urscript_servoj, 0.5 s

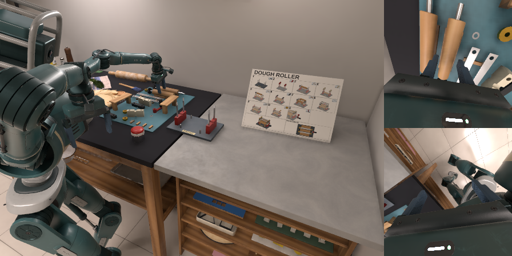R joints 152 40 -104 140 -38 76 -36, 199 -120 1133, 0 -1 -100, -84 -54 0, 110. L joints 104 66 -117 55 -85 72 -51, 506 624 962, 13 17 -98, -63 -75 -21, 45. Torso joints 404. Base. Camera 365 -841 1573, 19 83 -52, 97 -22 0
servoj([2.6525, 0.6979, -1.8200, 2.4437, -0.6576, 1.3341, -0.6205]) # right
rq_move(0) # right
servoj([1.8083, 1.1438, -2.0385, 0.9575, -1.4849, 1.2579, -0.8958]) # left
rq_move(150) # left
set_torso([0.404])
set_base([0.000, 0.000, 0.0000])

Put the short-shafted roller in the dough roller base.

servoj([1.7240, 1.1209, -2.0317, 0.9083, -1.4534, 1.1889, -0.9171]) # left
set_base([0.000, 0.000, -0.0001])
